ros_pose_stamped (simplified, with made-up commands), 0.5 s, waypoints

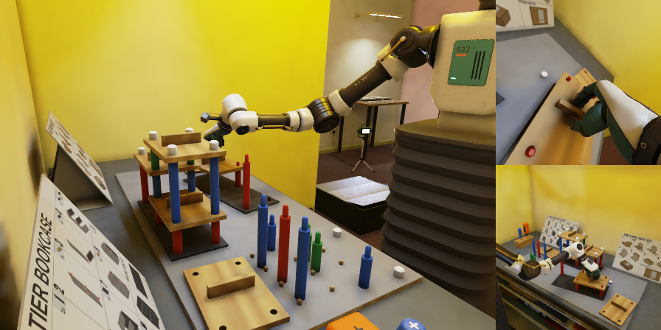R 410 -661 118, 1 -4 -100, 0 -100 4, 30, tips 15 24 124, 24 69 126, 6 69 125, -10 40 65, -22 40 58. Base. Camera 1035 330 450, -59 -75 -30, -78 62 1
pose: {position: {x: 0.4100, y: -0.6609, z: 0.1179}, orientation: {x: 1.000, y: 0.001, z: 0.003, w: 0.019}}
gripper: {position: 0.0300}
thumb: {thumb_x: 0.0148, thumb_y: 0.0242, thumb_z: 0.1243}
index: {index_x: 0.0235, index_y: 0.0694, index_z: 0.1257}
middle: {middle_x: 0.0060, middle_y: 0.0691, middle_z: 0.1253}
ring: {ring_x: -0.0097, ring_y: 0.0405, ring_z: 0.0654}
little: {little_x: -0.0219, little_y: 0.0396, little_z: 0.0584}
base: {forward: 0.0000, left: 0.0000, turn_left: 0.000}

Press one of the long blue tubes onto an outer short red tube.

pose: {position: {x: 0.4136, y: -0.6526, z: 0.1616}, orientation: {x: 1.000, y: -0.001, z: 0.003, w: 0.016}}
gripper: {position: 0.0301}
thumb: {thumb_x: 0.0147, thumb_y: 0.0244, thumb_z: 0.1243}
index: {index_x: 0.0236, index_y: 0.0693, index_z: 0.1258}
middle: {middle_x: 0.0060, middle_y: 0.0690, middle_z: 0.1253}
ring: {ring_x: -0.0097, ring_y: 0.0404, ring_z: 0.0661}
little: {little_x: -0.0209, little_y: 0.0391, little_z: 0.0593}
